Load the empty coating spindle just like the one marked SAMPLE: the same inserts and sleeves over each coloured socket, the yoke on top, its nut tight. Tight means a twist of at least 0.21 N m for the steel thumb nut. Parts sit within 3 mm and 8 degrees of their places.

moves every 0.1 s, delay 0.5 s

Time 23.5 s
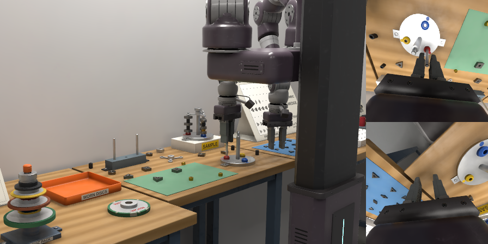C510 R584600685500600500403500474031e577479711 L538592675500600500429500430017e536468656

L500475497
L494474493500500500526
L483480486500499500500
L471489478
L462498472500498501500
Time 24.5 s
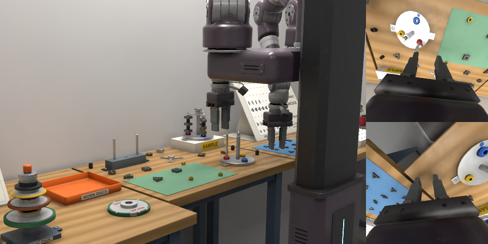C510 R585600685500600500403500474031e577479711 L527580667500600500430500428043e527455651

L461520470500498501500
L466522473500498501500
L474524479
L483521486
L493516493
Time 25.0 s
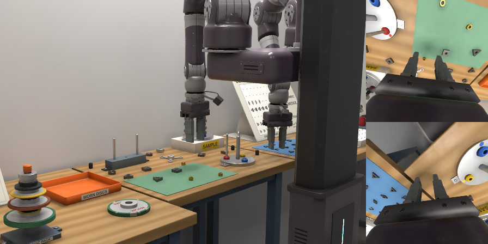C510 R584599685500600500403500474031e577479711 L505589651501600500433500426043e506461648

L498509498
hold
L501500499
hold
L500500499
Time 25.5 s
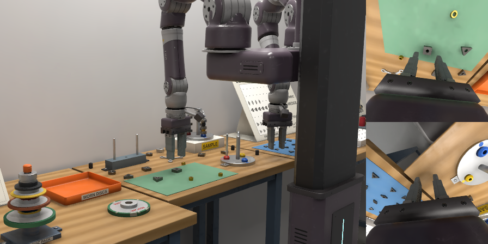C510 R584599685500600500403500474031e577479711 L493599642501600500434500425043e493472644

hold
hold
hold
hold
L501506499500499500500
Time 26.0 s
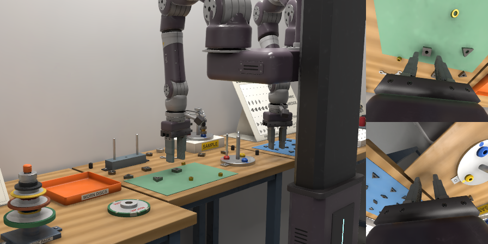C510 R584599685500600500403500474031e577479711 L494600642500600500434500425043e493473644

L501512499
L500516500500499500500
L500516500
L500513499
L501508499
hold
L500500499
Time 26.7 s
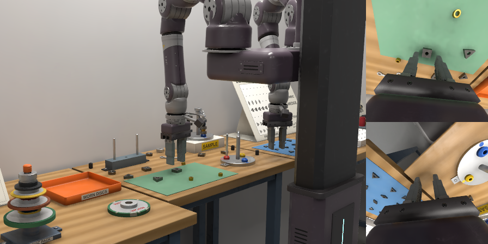C510 R584599685500600500403500474031e577479711 L494604642500600500435500424043e493478645

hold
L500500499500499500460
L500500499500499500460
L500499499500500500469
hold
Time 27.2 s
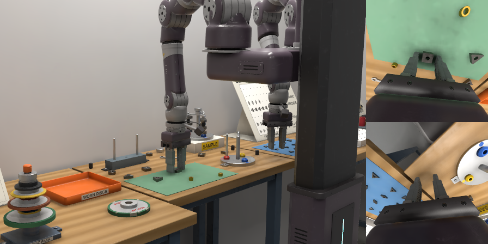C510 R584599685500600500403500474031e577479711 L494609643500600500435500424043e493482645

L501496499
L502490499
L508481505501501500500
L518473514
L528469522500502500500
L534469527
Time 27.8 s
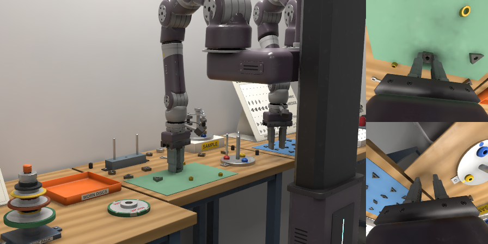C510 R584600685500600500403500474031e577479711 L494609643500600499435500424025e493481645

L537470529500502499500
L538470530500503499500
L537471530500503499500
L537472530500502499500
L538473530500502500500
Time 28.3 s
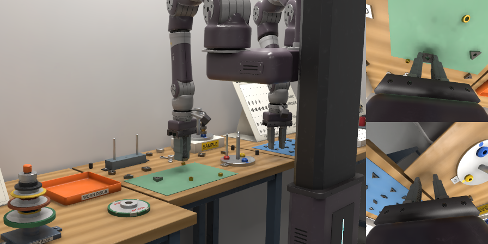C510 R584599685500600500403500474031e577479711 L502597649499600500434500425025e506468649

L538474530500502500500
L534480527500502499500
L527488521500502499500
L518496514
L509503508
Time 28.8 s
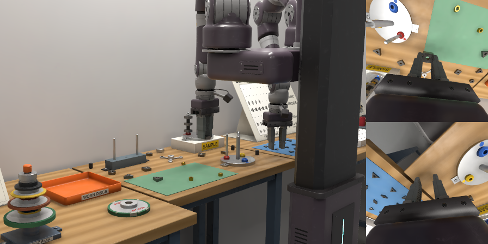C510 R584600685500600500403500474031e577479711 L522582665500600500431500428025e525456651

L503506501
hold
hold
hold
hold
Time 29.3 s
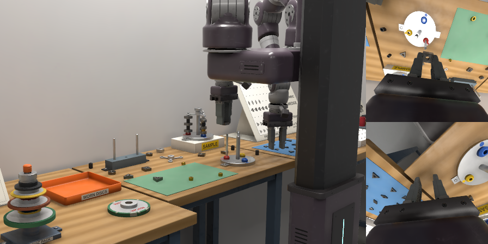C510 R585600685500600500403500474031e576479711 L535576677500600499429499430025e534454651

L500499499
hold
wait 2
L501501497
L502505496
L502510496
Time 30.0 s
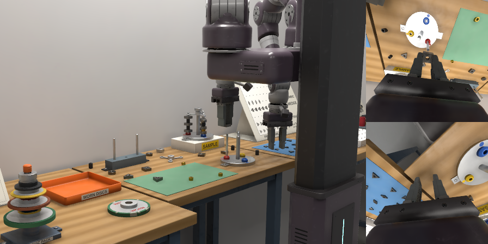C510 R584600685500600500403500474031e577479711 L536578677500600500429500430025e534455651

L502512497
L502510498
L501507497
L500506498
L500506498
L500504499
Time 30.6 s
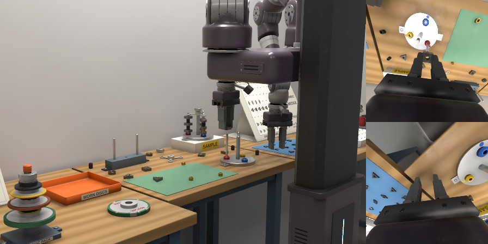C510 R585599685500600500403500474031e577479711 L537581676500600499429500430025e535458652

L500501499
hold
hold
L500506498
L500514498
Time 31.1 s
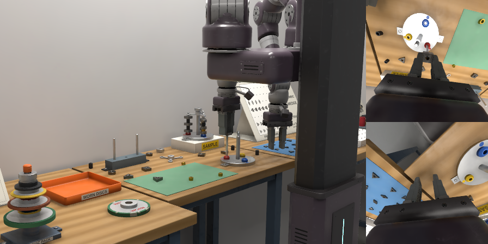C510 R584599685500600500403500474031e577479711 L537585676500600500429500430025e535462653

L500523499
L500529500
L500531499
L500527498
L500518498
L500509498
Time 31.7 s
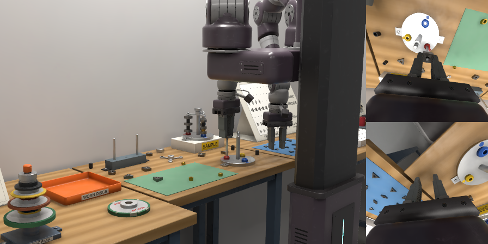C510 R585599685500600500403500474031e577479711 L537590676500600499429500430025e535467655

L500503499
hold
hold
R496498503 L500500499500499500510
R492497509
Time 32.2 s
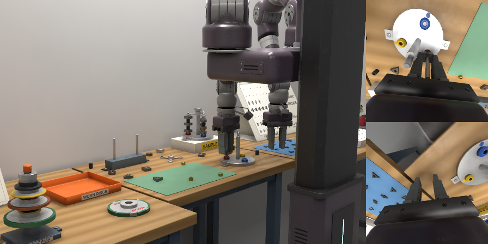C510 R584599685500600500403500474031e577479711 L537603676500600499429500430025e536479656

R485493518500501500500
R479490525 L500498498
R476489529 L500492498
R477492528 L500483498
R481499522 L500469499
